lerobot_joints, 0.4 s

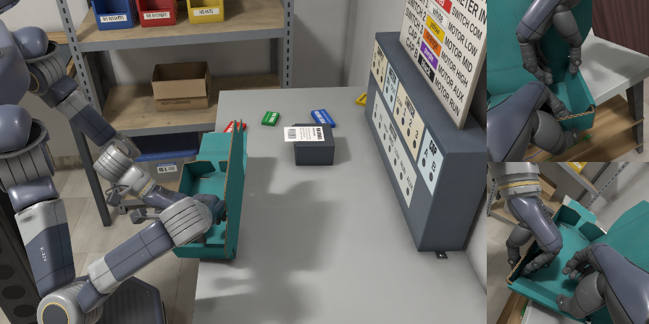R joints 74 46 -50 99 90 -101 -54, 409 -284 890, 8 19 -98, 39 90 21, 33, tips 12 22 124, 21 69 125, 4 69 125, -13 70 121, -27 72 109. L joints -34 39 -46 91 -8 -85 64, 358 -243 834, 9 -26 -96, -93 32 -17, 1, tips 16 -27 123, 20 -42 123, 4 -44 124, -13 -50 121, -28 -50 109. Torso joints 486. Base. Camera 340 -991 1614, 18 77 -61, 96 -26 -4
{"right_j1.pos": 74.2, "right_j2.pos": 46.0, "right_j3.pos": -50.4, "right_j4.pos": 99.3, "right_j5.pos": 89.7, "right_j6.pos": -101.4, "right_j7.pos": -53.5, "right_grip.pos": 34, "right_thumb_x.pos": 12.2, "right_thumb_y.pos": 21.7, "right_thumb_z.pos": 123.8, "right_index_x.pos": 20.7, "right_index_y.pos": 69.4, "right_index_z.pos": 125.4, "right_middle_x.pos": 4.3, "right_middle_y.pos": 69.3, "right_middle_z.pos": 125.4, "right_ring_x.pos": -12.5, "right_ring_y.pos": 69.8, "right_ring_z.pos": 121.4, "right_little_x.pos": -27.3, "right_little_y.pos": 71.6, "right_little_z.pos": 109.1, "left_j1.pos": -33.8, "left_j2.pos": 38.7, "left_j3.pos": -46.0, "left_j4.pos": 90.6, "left_j5.pos": -7.8, "left_j6.pos": -84.7, "left_j7.pos": 63.7, "left_grip.pos": 1, "left_thumb_x.pos": 15.6, "left_thumb_y.pos": -27.4, "left_thumb_z.pos": 122.7, "left_index_x.pos": 19.8, "left_index_y.pos": -42.1, "left_index_z.pos": 122.6, "left_middle_x.pos": 4.2, "left_middle_y.pos": -44.3, "left_middle_z.pos": 124.2, "left_ring_x.pos": -12.6, "left_ring_y.pos": -50.1, "left_ring_z.pos": 120.8, "left_little_x.pos": -27.6, "left_little_y.pos": -50.1, "left_little_z.pos": 108.7, "t1.pos": 485.8, "forward.pos": 0.0, "left.pos": 0.0, "turn_left.pos": 0.0}

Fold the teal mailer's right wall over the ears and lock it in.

{"right_j1.pos": 74.2, "right_j2.pos": 46.0, "right_j3.pos": -50.4, "right_j4.pos": 99.2, "right_j5.pos": 89.6, "right_j6.pos": -101.5, "right_j7.pos": -53.7, "right_grip.pos": 34, "right_thumb_x.pos": 14.2, "right_thumb_y.pos": 22.3, "right_thumb_z.pos": 124.8, "right_index_x.pos": 20.7, "right_index_y.pos": 69.3, "right_index_z.pos": 125.5, "right_middle_x.pos": 4.3, "right_middle_y.pos": 69.2, "right_middle_z.pos": 125.4, "right_ring_x.pos": -12.5, "right_ring_y.pos": 69.7, "right_ring_z.pos": 121.4, "right_little_x.pos": -27.4, "right_little_y.pos": 71.4, "right_little_z.pos": 109.1, "left_j1.pos": -33.8, "left_j2.pos": 38.6, "left_j3.pos": -46.0, "left_j4.pos": 90.6, "left_j5.pos": -7.8, "left_j6.pos": -84.5, "left_j7.pos": 63.8, "left_grip.pos": 1, "left_thumb_x.pos": 15.7, "left_thumb_y.pos": -28.2, "left_thumb_z.pos": 122.8, "left_index_x.pos": 20.3, "left_index_y.pos": -43.5, "left_index_z.pos": 123.3, "left_middle_x.pos": 4.4, "left_middle_y.pos": -43.1, "left_middle_z.pos": 123.5, "left_ring_x.pos": -12.6, "left_ring_y.pos": -49.8, "left_ring_z.pos": 120.9, "left_little_x.pos": -27.6, "left_little_y.pos": -49.9, "left_little_z.pos": 108.7, "t1.pos": 485.8, "forward.pos": -0.1, "left.pos": -0.1, "turn_left.pos": 0.0}
